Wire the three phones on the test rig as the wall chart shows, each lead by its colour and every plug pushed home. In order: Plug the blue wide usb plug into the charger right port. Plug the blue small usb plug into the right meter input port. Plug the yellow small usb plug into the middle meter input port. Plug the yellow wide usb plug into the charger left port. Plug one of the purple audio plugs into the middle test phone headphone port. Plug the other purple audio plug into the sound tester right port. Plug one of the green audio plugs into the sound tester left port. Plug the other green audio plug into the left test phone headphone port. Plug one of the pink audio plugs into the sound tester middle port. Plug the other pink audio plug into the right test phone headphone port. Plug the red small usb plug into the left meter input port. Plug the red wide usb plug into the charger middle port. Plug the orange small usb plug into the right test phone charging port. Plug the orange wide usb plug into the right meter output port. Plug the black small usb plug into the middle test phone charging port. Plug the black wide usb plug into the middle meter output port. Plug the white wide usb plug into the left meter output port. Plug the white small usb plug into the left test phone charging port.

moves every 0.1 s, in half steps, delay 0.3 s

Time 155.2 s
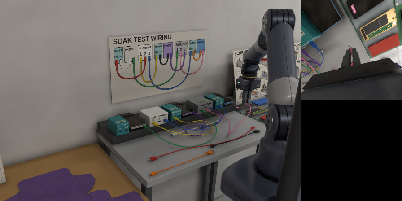C520 R618624581501600500593500537008e610520510

R488514521
R492508510
R497502503
hold
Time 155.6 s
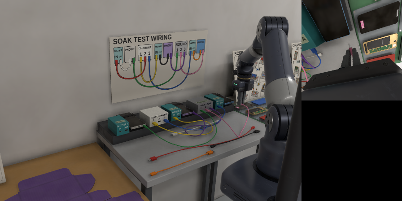C520 R615628590500600500584500554008e609527518

hold
hold
R496498505
R492498510
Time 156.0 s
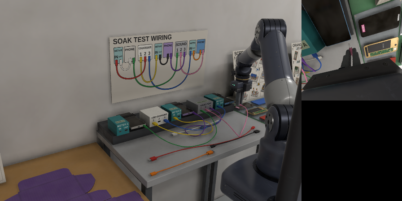C520 R614629592500600500584500554008e609529519

R489500513
R490498516
R491498514
R490498516
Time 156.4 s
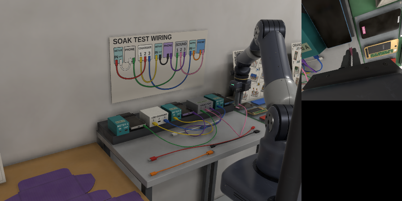C520 R613629593500600500584500554008e608529520

R490498516
R490498518
hold
hold
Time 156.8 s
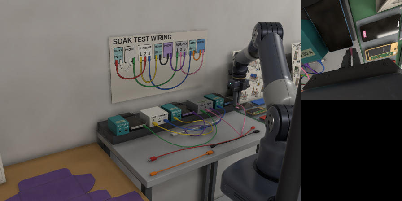C520 R611629596501600499584500554008e607532522

R496498507
R499498504
R499498502
R501498498
hold
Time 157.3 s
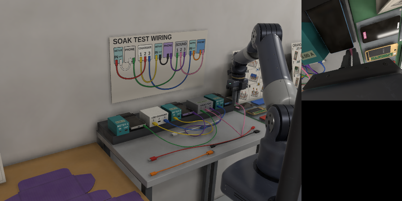C520 R611629597501600498584500554008e607533523

hold
hold
R501498498500500500514
R501498498500500500505
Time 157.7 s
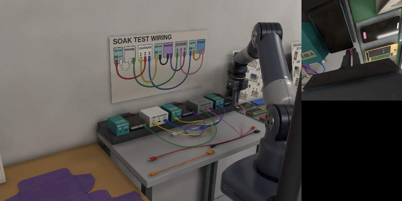C520 R611629597500600500584500554008e607532522

hold
hold
R501498498
R501486498
R502472494500502500527
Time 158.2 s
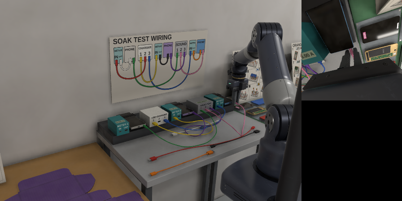C520 R611629597500600500584500554013e607532522

R505454479500512500500
R507446462500528500500
R506460445500548500500
R507480430500562500500
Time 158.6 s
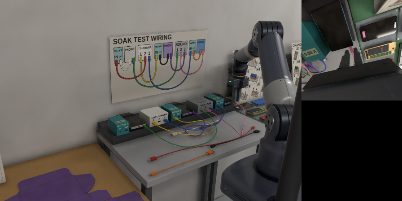C520 R611625596500600500585500552019e607531521

R507492424500568500500
R506496426500568500500
R506498426500570500500
R507496424499570502500
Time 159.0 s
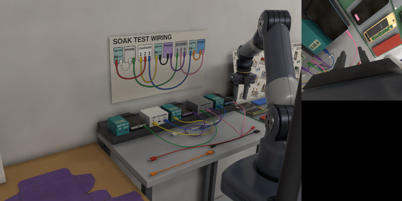C520 R612618583500600500599500517040e608521511

R505496424499570502500
R505496425500570500500
R506500426498570499500
R506506428498568499500
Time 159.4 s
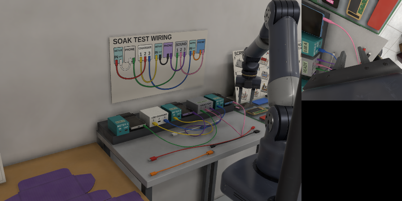C520 R613618567500600500594500465040e608512500

R506522441500556500500
R504536453500544500500
R503536473499526502500
R501526490500510500500
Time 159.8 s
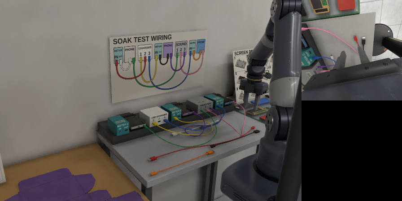C520 R614619552501600500564500423040e608506489

R501514498
R499506497
hold
R500500500
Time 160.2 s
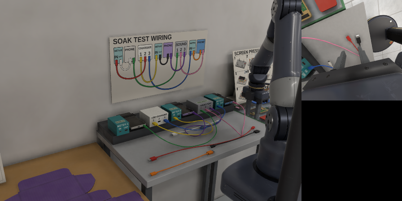C520 R615626547500600500550500413040e609506489

hold
hold
R504500501500494500479
R507500504500484500500
R513502511500470500500
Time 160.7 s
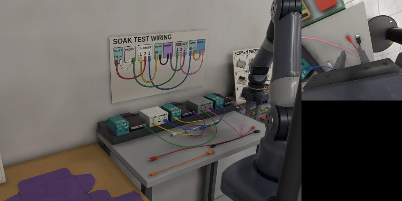C520 R615627547500600500550500414040e608507490

R518508515500460500500
R519526513500462500500
R516544510500470500500
R508552507500482500500
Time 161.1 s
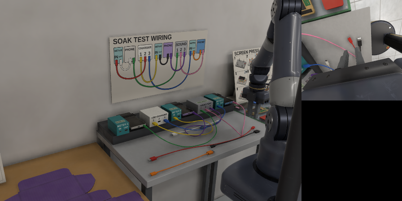C520 R617627548500600500564500423019e609507491

R501548503
R501540498
R501532498
R501520498
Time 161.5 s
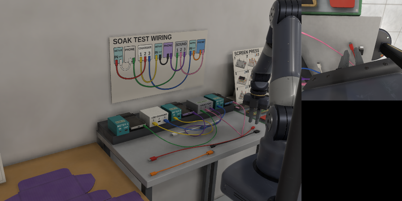C520 R619637551500600500577500437019e611511498

R500510500500500500481
hold
hold
hold
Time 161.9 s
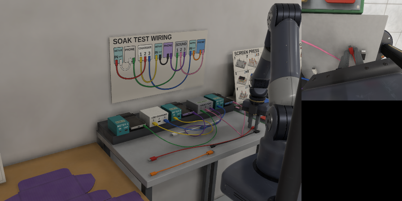C520 R619643550500600500577500437019e612515503

R498500499
R494490498500498500500
R486474497500494500500
R474448495500488500500
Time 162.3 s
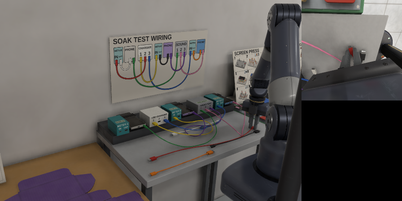C520 R619643550500600500577500437011e612515504

R460428495500482500500
R441426492500470500500
R423434490499458502500
R410452486499448502500
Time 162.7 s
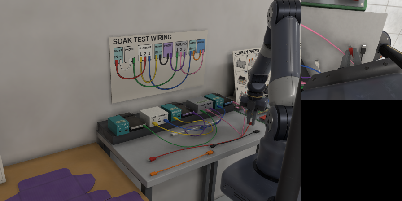C520 R615635550500600500581499442011e610512499

R400470483500442500500
R395484481500438500500
R395492481499438502500
R395496479499444502500
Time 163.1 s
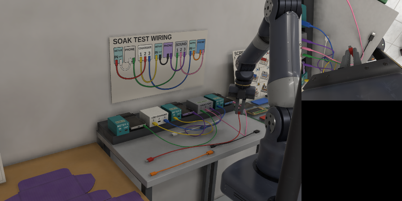C520 R597623548501600500596499472011e603506488

R395498474499448502500
R397498469499456502500
R400498465499464502500
R401500462499472502500
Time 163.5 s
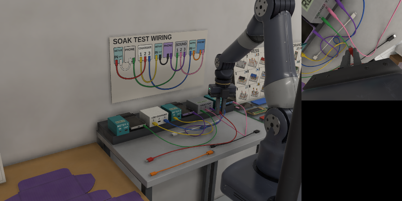C520 R574621543501600500599499517011e594505485

R402500458499478502500
R404500454499486502500
R404502452500492500500
R405504450500496500500
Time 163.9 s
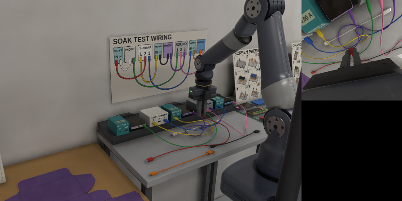C520 R552620536501600500591499542011e586506483

R408504449499496502500
R408502449499496502500
R406502448499496502500
R406502448
